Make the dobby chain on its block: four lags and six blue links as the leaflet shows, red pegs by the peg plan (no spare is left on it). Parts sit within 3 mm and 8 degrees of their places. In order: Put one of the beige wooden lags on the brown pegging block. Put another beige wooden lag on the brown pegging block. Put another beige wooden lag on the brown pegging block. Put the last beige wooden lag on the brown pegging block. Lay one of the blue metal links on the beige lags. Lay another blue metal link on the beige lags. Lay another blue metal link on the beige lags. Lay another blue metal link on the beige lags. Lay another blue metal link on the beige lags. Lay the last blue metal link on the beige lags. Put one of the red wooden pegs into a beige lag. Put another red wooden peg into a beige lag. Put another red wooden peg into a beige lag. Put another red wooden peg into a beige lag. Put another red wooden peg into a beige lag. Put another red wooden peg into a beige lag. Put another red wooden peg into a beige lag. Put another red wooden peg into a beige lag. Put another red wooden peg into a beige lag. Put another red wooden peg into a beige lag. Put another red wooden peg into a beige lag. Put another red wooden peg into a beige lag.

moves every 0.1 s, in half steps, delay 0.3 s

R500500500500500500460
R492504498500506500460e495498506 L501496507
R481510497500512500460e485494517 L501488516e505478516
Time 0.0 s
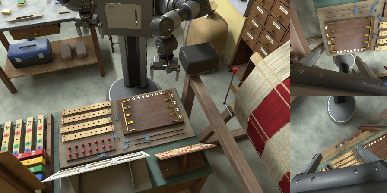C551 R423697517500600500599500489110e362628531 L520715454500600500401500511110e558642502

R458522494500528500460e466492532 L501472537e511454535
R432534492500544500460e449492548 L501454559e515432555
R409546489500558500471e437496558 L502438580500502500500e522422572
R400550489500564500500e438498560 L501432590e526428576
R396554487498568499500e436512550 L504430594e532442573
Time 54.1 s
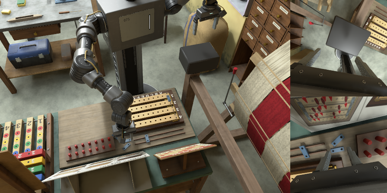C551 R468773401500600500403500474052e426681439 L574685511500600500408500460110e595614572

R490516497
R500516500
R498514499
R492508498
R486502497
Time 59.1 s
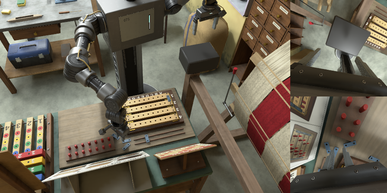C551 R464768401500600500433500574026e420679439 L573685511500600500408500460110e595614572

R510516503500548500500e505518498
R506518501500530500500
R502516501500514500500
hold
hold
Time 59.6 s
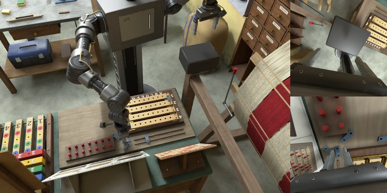C551 R466772402500600500472500596026e423682439 L573685511500600500408500460110e595614572

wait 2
R500494500
R501488498
R501480494500492500500
R504480488500480500500
R507488477500464500500
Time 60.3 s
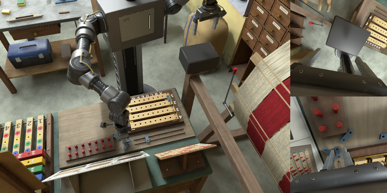C551 R466772402500600500473500596026e423682439 L573685511500600500408500460110e595614572

R509500469500450500500
R512510463500440500500
R512512463500442500500
R509514473500456500500
R505514482498472499500
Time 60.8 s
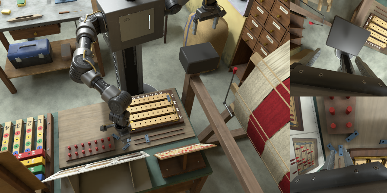C551 R468770396500600500444500583026e430681440 L573685511500600500408500460110e595614572

R502510492
hold
R500500500500500500500
hold
L502500501
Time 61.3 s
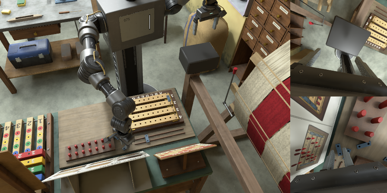C551 R470772392500600500428500569026e436683440 L574685511500600500408500460110e595614572

hold
hold
hold
R496512498
R495522497
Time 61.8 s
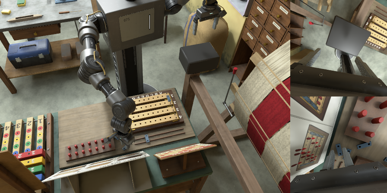C551 R470772392500600500428500569026e436683441 L574685511500600500408500460110e595614572

R494524499
R496516498
R498512499
R500510500
hold
hold
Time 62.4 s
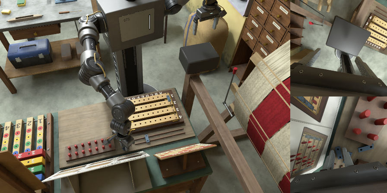C551 R469777391500600500428500569026e436686440 L574685511500600500408500460110e595614572

R500500500500500500483
hold
hold
hold
hold
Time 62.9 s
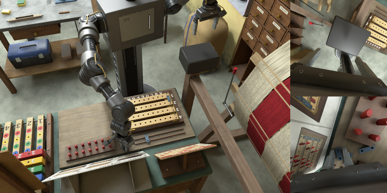C551 R469777392500600500428500569016e436687440 L574685511500600500408500460110e595614572

hold
R500494500
R502484501
R508472506500496500500
R518466518500490500500
R541464539500482500500
R562468559500474500500
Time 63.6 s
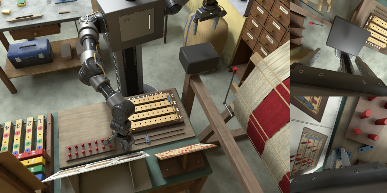C551 R469775392500600500427500569015e436685440 L574685511500600500408500460110e595614572

R580470572500466500500e525458508
R588474579502462501500e535464511
R589480581502460501500e543472513
R589486581500460500500
R589492581500460500500
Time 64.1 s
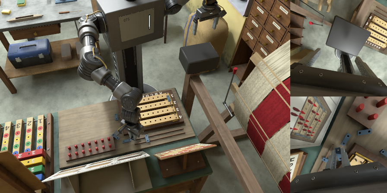C551 R484767406500600500413500550015e439676442 L574685511500600500408500460110e595614572

R589494581500462500500
R590494582501460498500
R589492581501460498500
R588494579500462500500
R586494578500464500500
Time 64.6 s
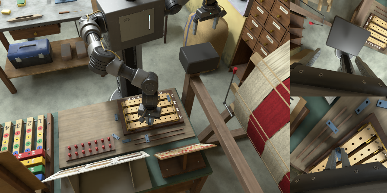C551 R508765428500600500401500515015e452673446 L574685511500600500408500460110e595614572

R578494571500466500500
R569494562500470500500e560488537
R557496552500474500500
R546498542501480498500
R532502530501486498500
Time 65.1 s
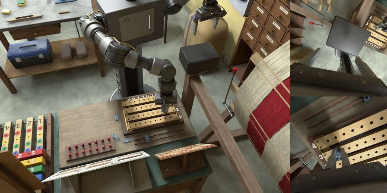C551 R527763445500600500401500487015e469671455 L574685511500600500408500460110e595614572

R521504520500490500500
R511504510
R504502505
hold
hold
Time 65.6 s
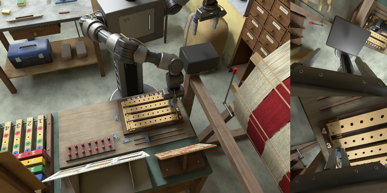C551 R533764451500600500403500477015e476671460 L574685511500600500408500460110e594614572

hold
R500502500
R500506500
R500514500
R500520500
R500518500
R500514500
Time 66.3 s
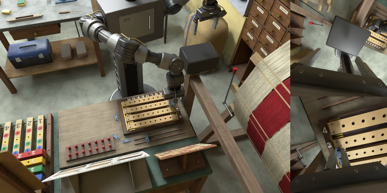C551 R533765451500600500403500477015e476672460 L574685511500600500408500460110e594614572

hold
hold
hold
R498500499500500500515
R498500499500500500507
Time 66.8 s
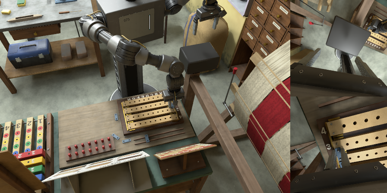C551 R533768451500600500403500477015e476674459 L574685511500600500408500460110e594614572

hold
R500500500
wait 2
R500492500
R500480500
R493470496500502500500
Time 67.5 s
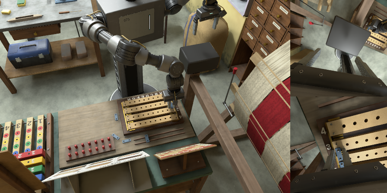C551 R533768451500600500403500477022e476674459 L574685511500600500408500460110e594614572

R482466491500506500500
R457474478502514501500
R430488462502524501500
R407500450500530500534
R394504444501534498500
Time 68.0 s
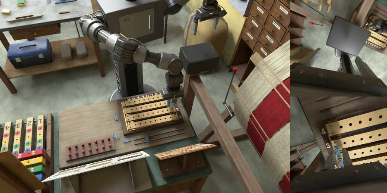C551 R530762449500600500402500481022e472670457 L574685511500600500408500460110e595614572

R391504442500536500500e399498455
R389502441500536500500e402496463
R391502442500536500500
R391502442500536500500
R389504441500536500500
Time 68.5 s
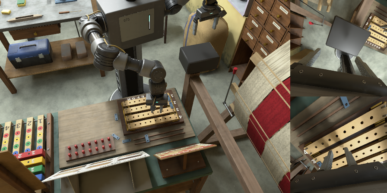C551 R503763434500600500401500512056e449670446 L574685511500600500408500460110e595614572

R389504441502534501500
R391504442502534501500
R392506443499536502500e421502496
R400512449499534502500
R413520455500528500500
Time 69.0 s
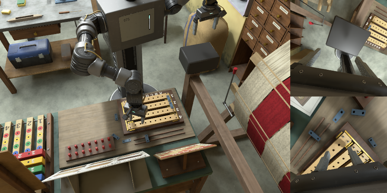C551 R479764421500600500407500538056e425671441 L574685511500600500408500460110e595614572

R425528462500524500500
R442530468500518500500
R458530476500514500500
R473526486
R486518493499504502500
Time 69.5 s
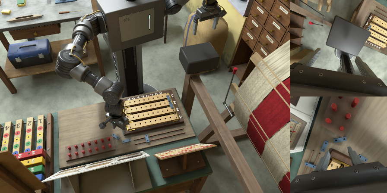C551 R458769410500600500419500558056e411675440 L573685511500600500408500460110e595614572

R496510498
hold
hold
hold
hold
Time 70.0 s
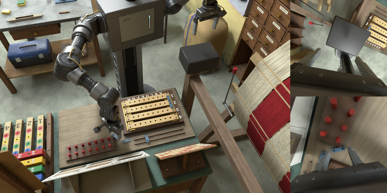C551 R455773408500600500421499561056e410678440 L574685511500600500408500460110e595614572

R501502498
R501506498
R501516498
R500524500
R500522500
R500516500
hold
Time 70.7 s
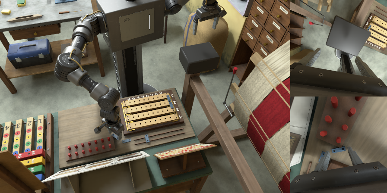C551 R455775408500600500421499561056e411679440 L574685511500600500408500460110e595614572

hold
R499500502498500499481
hold
R500500500
hold
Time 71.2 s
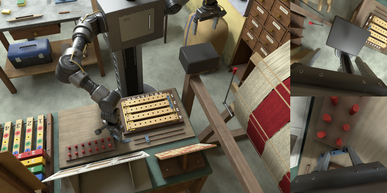C551 R455777408500600500421500561056e410681440 L574685511500600500408500460110e595614572

hold
hold
hold
hold
R500484500
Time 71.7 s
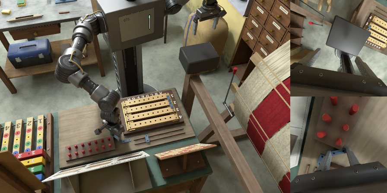C551 R455777408500600500421500561046e410681440 L574685511500600500408500460110e595614572

R501466503500502500500
R509452509500510500500
R520454522502522501500
R538458535500540500500e513476502
R550466548500554500500e515482501
R556472553500558500500e522484500
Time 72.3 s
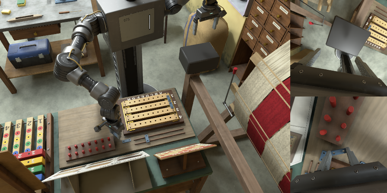C551 R458769410500600500427500569046e410676440 L574685511500600500408500460110e595614572

R552478551503556499500e533478501
R546486546503550499500
R538492540502544501500
R528500528500530500500
R518506518500520500500
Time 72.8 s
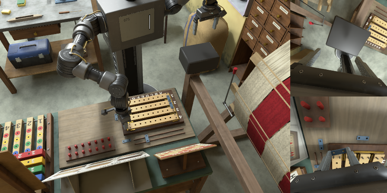C551 R469764421500600500462500592046e415672441 L574685511500600500408500460110e595614572

hold
hold
R500500500
hold
hold
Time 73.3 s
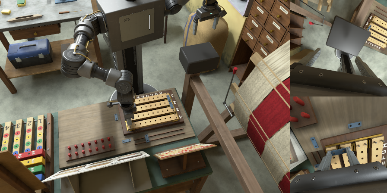C551 R473764425500600500477500597046e418673440 L574685511500600500408500460110e595614572

R500502500500502500500
R502506501500504500500
R502514501
R500518500
R500518500
R500514500
hold
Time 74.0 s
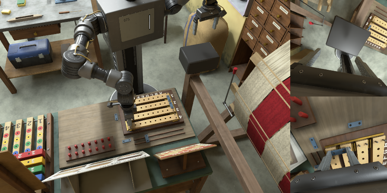C551 R473766425500600500478500598046e419675440 L574685511500600500408500460110e595614572

hold
hold
R499500502500500500514
R500500500500500500503
R498500499
R487500498
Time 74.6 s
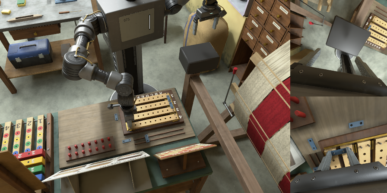C551 R473768425500600500478500598046e419676440 L574685511500600500408500460110e595614572

R477498497
R473496495
R478494495
R487486498
R495476497
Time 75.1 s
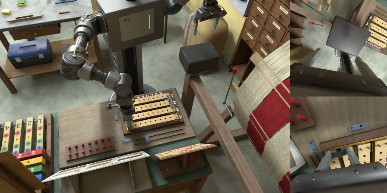C551 R470768425500600500478500598049e415676440 L574685511500600500408500460110e595614572

R501472489
R502474474
R503488450500498500500e524486501
R503504428500496500477
R506520418500496500500
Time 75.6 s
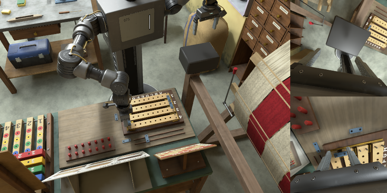C551 R468763422500600500478500598049e414673440 L574685511500600500408500460110e595614572

R505530424500496500500
R506534440
R503534454498498499500
R501532471
R500526487
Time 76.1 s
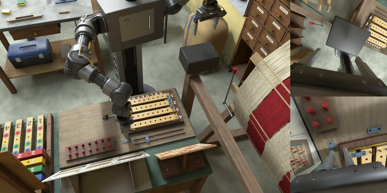C551 R470767405500600501476499597026e424676440 L574685511500600500408500460110e595614572

R500516496
hold
hold
hold
hold
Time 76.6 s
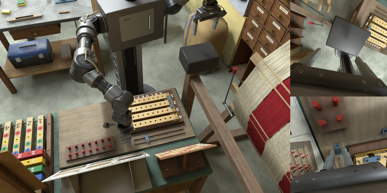C551 R470773401500600500475500597026e427680440 L574685511500600500408500460110e595614572

R500510500500498500500
R501518498
R501522498
R501518498500498500500
R500514500
R499510502
hold
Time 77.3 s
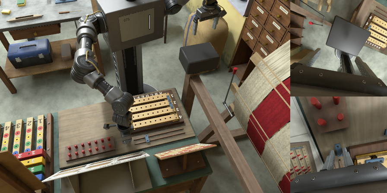C551 R470776401500600500474500597026e428682440 L574685511500600500408500460110e595614572

hold
R500500500
R500500500500500500483
hold
hold
